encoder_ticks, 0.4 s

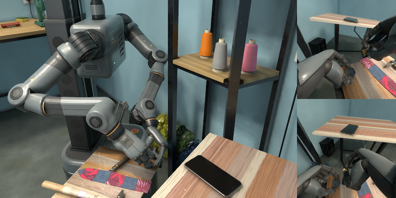R joints -49 37 26 137 49 -52 49, 345 -444 555, 24 44 -86, 77 -63 -11, 0, tips 17 32 108, 25 55 110, 6 44 68, -13 41 60. L joints 63 -10 -101 70 10 -36 135, 349 -392 482, -27 -62 -74, -95 30 9, 16, tips 17 -23 124, 25 -68 125, 6 -44 67, -13 -41 60. Torso joints 327. Camera 504 -1106 1131, -19 87 -46, 98 19 -4
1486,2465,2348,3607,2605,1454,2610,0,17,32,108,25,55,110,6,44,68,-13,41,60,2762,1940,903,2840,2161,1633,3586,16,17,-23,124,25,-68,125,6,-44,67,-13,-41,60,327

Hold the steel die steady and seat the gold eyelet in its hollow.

1448,2417,2289,3602,2563,1506,2566,0,18,36,106,25,51,107,6,44,68,-13,41,61,2760,1938,902,2838,2159,1633,3587,1,17,-30,123,24,-61,124,6,-44,67,-13,-41,59,327
